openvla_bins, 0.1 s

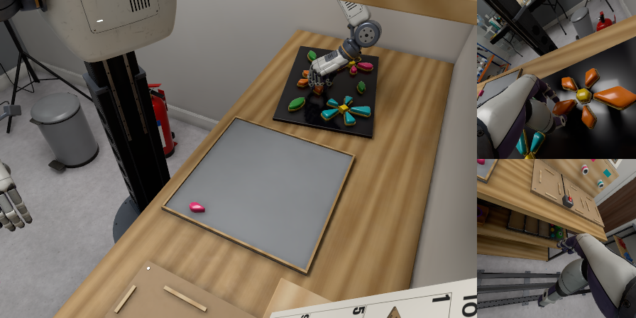R -498 99 797, 2 69 73, 60 58 -56, 96, tips 15 -12 123, 21 106 124, 4 106 125, -13 107 122, -28 104 102. L 268 -241 1170, 0 67 74, 100 1 -1, 14, tips 16 -27 124, 15 -67 125, 6 -45 63, -10 -43 56, -22 -41 51. Base. Camera 724, -2 -69 -73

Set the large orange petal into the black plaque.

128 128 128 128 128 128 255 128 128 128 128 128 128 128 128 128 128 128 128 128 128 128 128 129 128 128 128 128 0 128 128 128 128 128 128 128 128 128 128 128 128 128 128 128 128 128 128
